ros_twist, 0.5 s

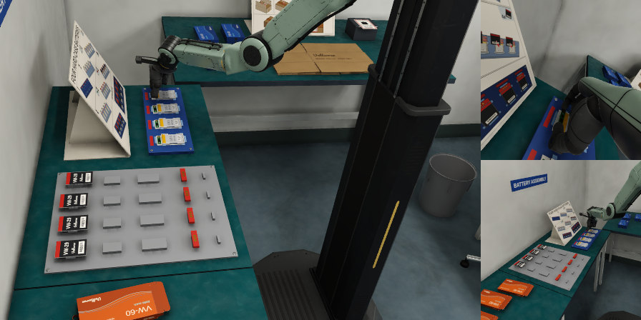R 512 -545 22, 16 -2 -99, -2 -100 1, 21, tips 22 28 129, 23 83 131, 8 52 83, -13 50 73. Base. Camera 628 1054 911, -23 -77 -59, -97 21 9

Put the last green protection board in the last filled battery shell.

twist: {linear: {x: 0.003, y: -0.001, z: -0.011}, angular: {x: -0.01, y: -0.01, z: -0.02}}
gripper: {position: 0.019}
thumb: {thumb_x: 0.000, thumb_y: 0.000, thumb_z: 0.000}
index: {index_x: 0.000, index_y: 0.000, index_z: 0.000}
middle: {middle_x: 0.000, middle_y: 0.000, middle_z: 0.000}
ring: {ring_x: 0.000, ring_y: 0.000, ring_z: 0.000}
cmd_vel: {linear: {x: 0.000, y: 0.000}, angular: {z: 0.000}}
